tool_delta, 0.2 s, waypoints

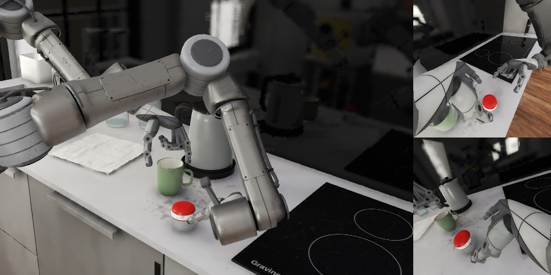R 32 565 903, -55 57 61, 74 0 67, 62, tips 10 -2 134, 16 105 135, 7 47 80, -11 43 71. L -71 479 992, 14 88 -45, -96 0 -29, 55, tips 11 -2 134, 16 -99 136, 7 -47 80, -11 -43 71. Camera 661, 2 39 92, 100 -5 0

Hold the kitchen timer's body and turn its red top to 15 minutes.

done
